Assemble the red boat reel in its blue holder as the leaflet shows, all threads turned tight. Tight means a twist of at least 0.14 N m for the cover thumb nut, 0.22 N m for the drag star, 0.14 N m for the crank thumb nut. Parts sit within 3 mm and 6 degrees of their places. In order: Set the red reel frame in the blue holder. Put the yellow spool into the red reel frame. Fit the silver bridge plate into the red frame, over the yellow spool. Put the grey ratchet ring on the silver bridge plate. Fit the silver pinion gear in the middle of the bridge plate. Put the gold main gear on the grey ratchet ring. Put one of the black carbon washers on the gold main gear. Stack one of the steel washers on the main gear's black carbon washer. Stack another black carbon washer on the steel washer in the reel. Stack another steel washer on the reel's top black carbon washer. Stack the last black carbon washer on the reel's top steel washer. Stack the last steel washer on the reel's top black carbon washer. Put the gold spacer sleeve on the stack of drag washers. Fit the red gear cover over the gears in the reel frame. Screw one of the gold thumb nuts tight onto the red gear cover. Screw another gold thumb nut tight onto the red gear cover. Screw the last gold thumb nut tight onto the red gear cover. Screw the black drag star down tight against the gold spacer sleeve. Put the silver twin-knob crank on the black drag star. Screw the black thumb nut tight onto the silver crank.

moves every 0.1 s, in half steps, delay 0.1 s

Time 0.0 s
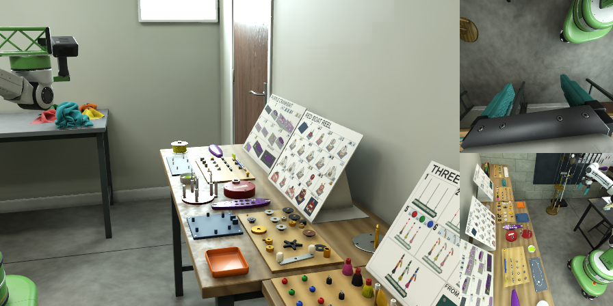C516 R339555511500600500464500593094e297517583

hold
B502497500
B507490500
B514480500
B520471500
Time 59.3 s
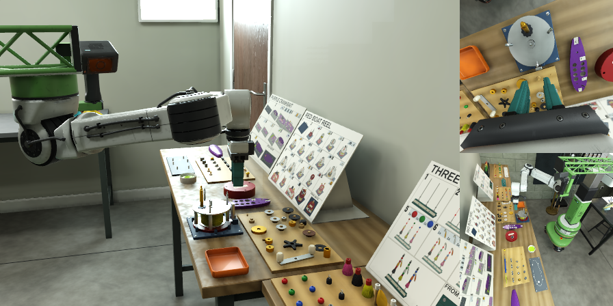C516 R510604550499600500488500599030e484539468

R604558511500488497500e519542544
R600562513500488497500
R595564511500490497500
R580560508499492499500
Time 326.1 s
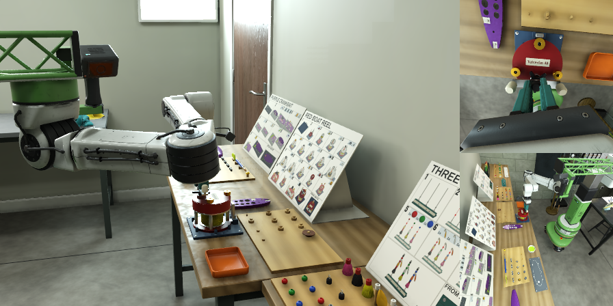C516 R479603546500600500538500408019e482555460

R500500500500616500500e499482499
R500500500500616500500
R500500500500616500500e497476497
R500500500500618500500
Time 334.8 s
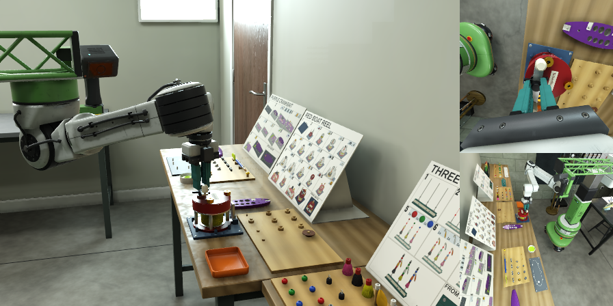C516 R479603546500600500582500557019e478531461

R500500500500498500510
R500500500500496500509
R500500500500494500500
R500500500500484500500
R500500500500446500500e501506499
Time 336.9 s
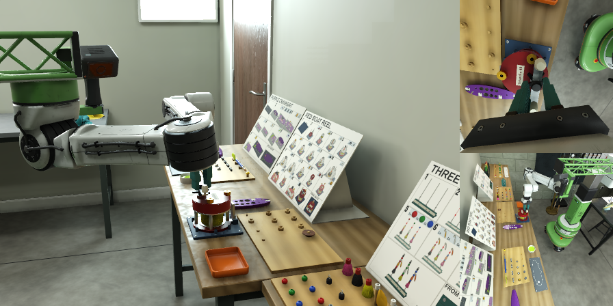C516 R479604546500600500423500436028e481549460

R499500501501382499500e501518499
R500500500501382499500
R500498500500382500500
R500500500500382500500e501516501
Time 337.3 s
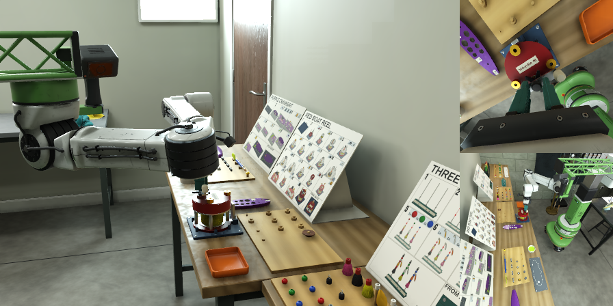C516 R479603546500600500507500400028e482554460

R499500499500390500500
R499500499500428500500
R500500500
hold
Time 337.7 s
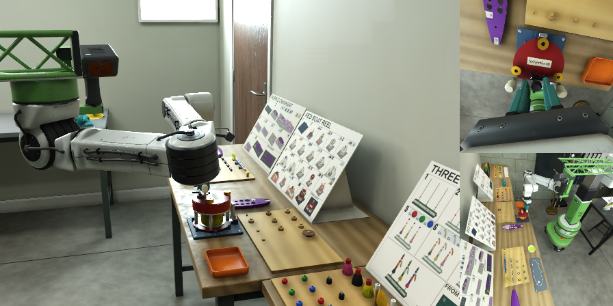C516 R479604546500600500557500418028e482556460

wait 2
R500498500500500500472
hold
R500500500500502500500
R500500500500504500500
R500500500500506500500
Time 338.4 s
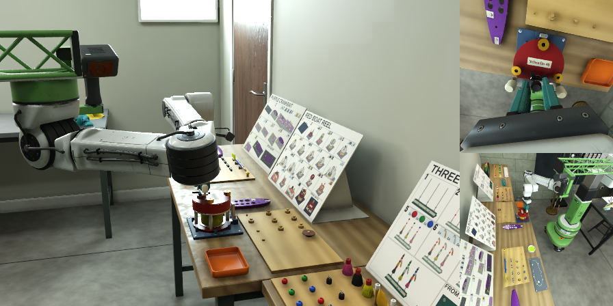C516 R479604546499600500556500417019e482556460

R500498500500516500500
R500498500499552499500
R500498500499592499500e500484500
R500498500500614500500
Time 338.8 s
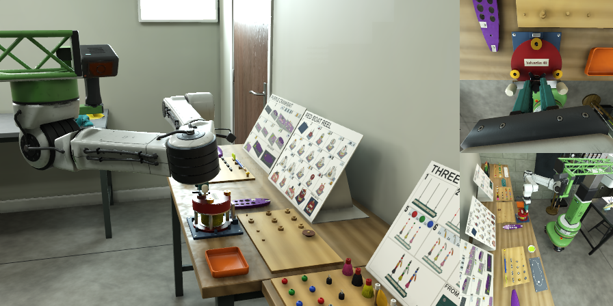C516 R479604546500600500523500403018e482554460

R500498500500618500500e497476494
R500498500500618500500
R500498500500618500500
R499500501499620499500
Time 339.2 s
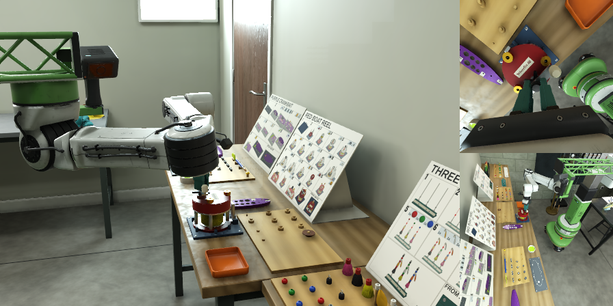C516 R479604546500600500442500418018e481551460

R500500500499620499500e499474501
R500500500500618500500
R500500500500618500500
R500500500500620500500e497480500
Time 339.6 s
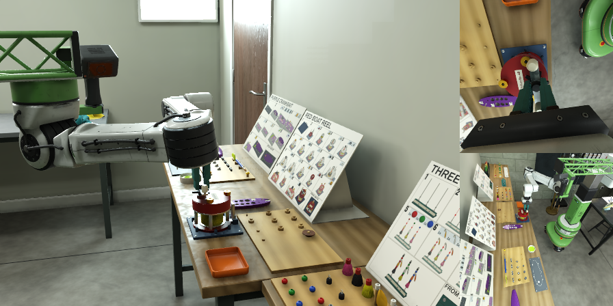C516 R479604546500600500401500489018e481546460

R500498500500620500500
R501500501500618500500
R501500501500614500500e497478500
R501498501500600500500
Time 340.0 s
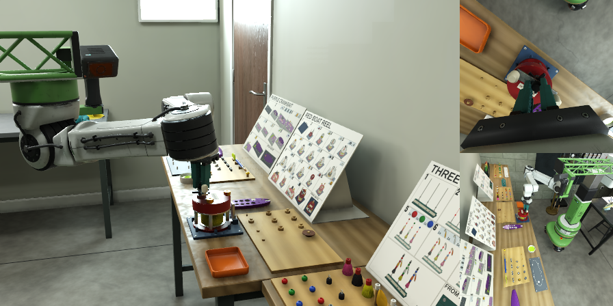C516 R479604546500600500420500559018e480543460

R501498501500580500500
R501498501500556500500
R501498501501538499500
R501498501501530499500
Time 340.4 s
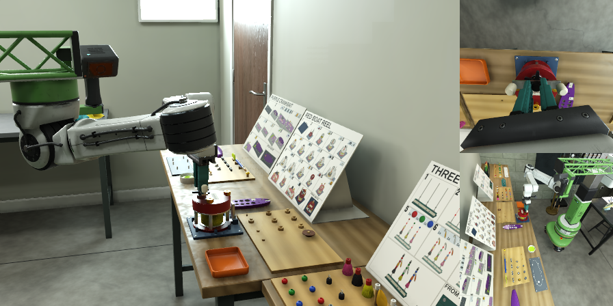C516 R479604546500600500462500592018e480540460

R501498499500526500500
R501498499500520500500
R500498500499514499500
R500498500499512499500
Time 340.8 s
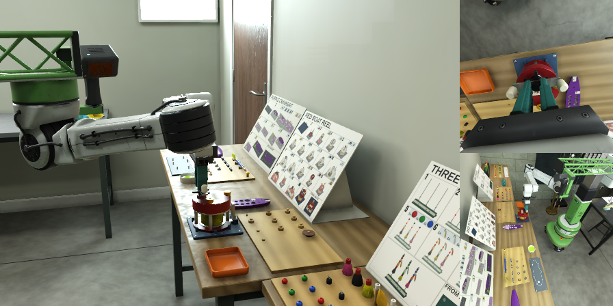C516 R479604546500600500475500597018e480539460

R500498500500510500500
R501498499500510500500
R501498499500510500500e497490500
R500498500500512500500
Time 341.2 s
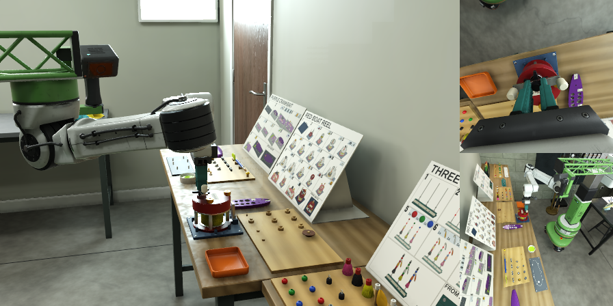C516 R479604546500600500482500598018e480539460

R500498500500512500500
R500498500500510500500
R500498500500510500500
R499498499500510500500
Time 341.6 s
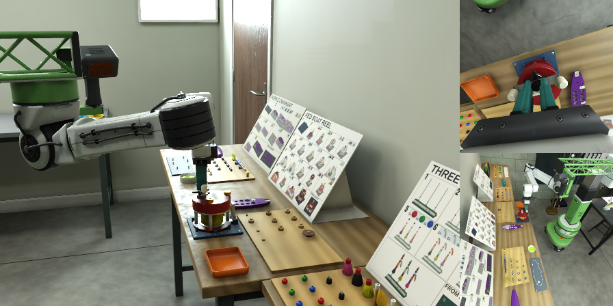C516 R479604546500600500489500599018e480538460

R499498499500512500500
R499498499500518500500
R501498499500524500500
R501498499500520500500
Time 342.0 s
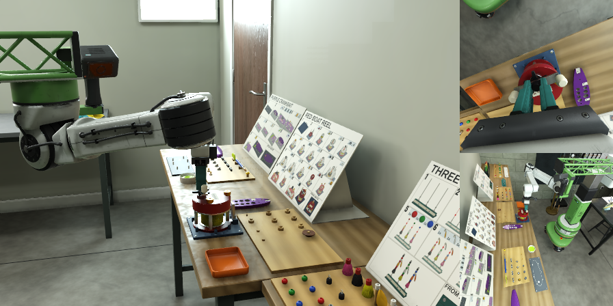C516 R479604546500600500498500600018e480538460

R501498499500516500500
R500500500500494500500
hold
hold
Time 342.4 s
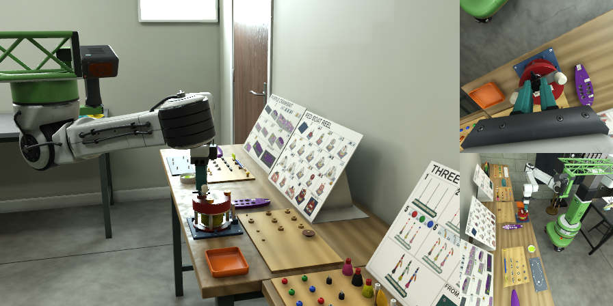C516 R479604546500600500501500600018e479538460

hold
hold
R499500501500498500510
hold
R499498501
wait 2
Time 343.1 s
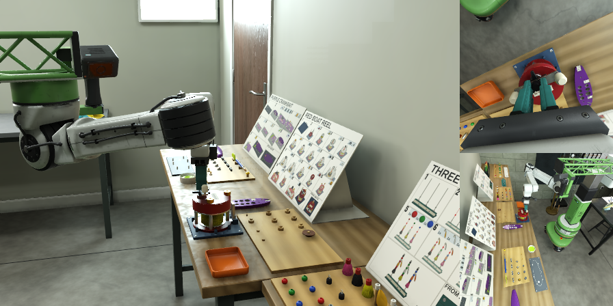C516 R479604546500600500501500600025e480538460

hold
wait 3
R499498499
R499486499
R500466500
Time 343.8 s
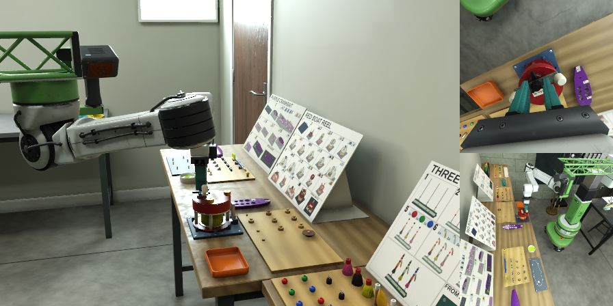C516 R479603546500600500500500600028e479537460

R503442494
R504420484500496500500
R508416464500490500500
R516430438500484500500e459472444
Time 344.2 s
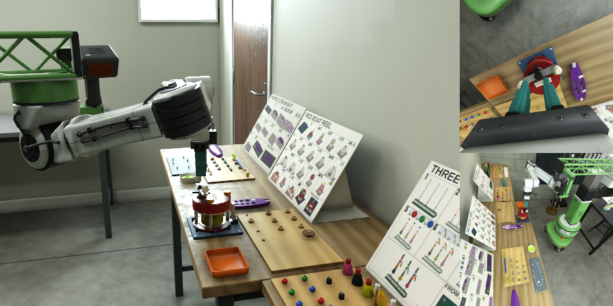C516 R480590544500600500498500600028e477532458

R522456417500478500500
R521480408500476500500
R518498419499478501500
R514506440499484501500
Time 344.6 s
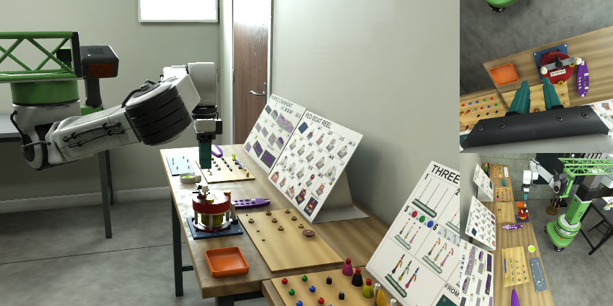C516 R484582525500600501481499598028e466532441

R511508461499490501500
R506506476499494499500
R502502489
hold
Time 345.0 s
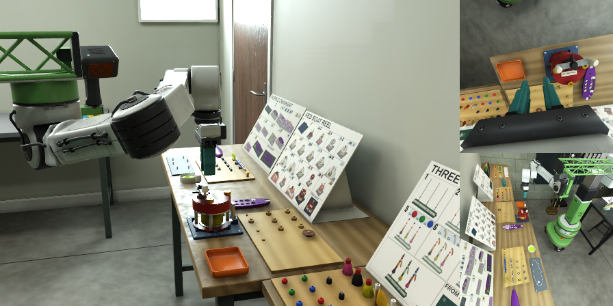C516 R486584519500600500476500597028e464535437

R500500500500500500500
hold
hold
hold
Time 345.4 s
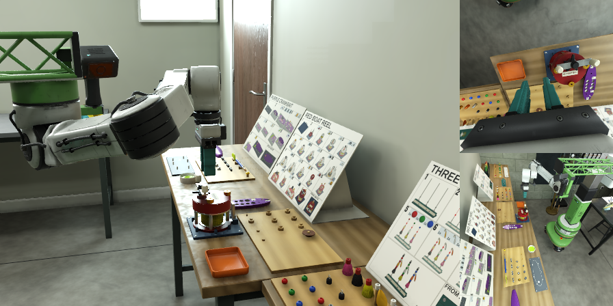C516 R486584519500600500476500597028e464535437

hold
hold
hold
hold
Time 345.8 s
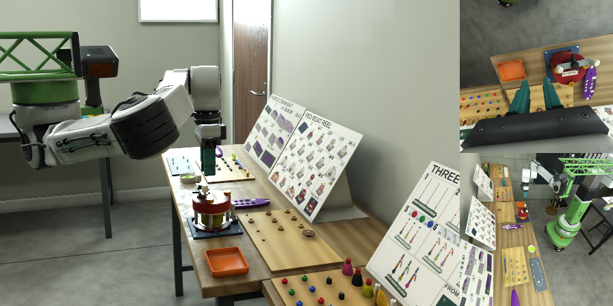C516 R486584519500600500476500597028e464535437

done
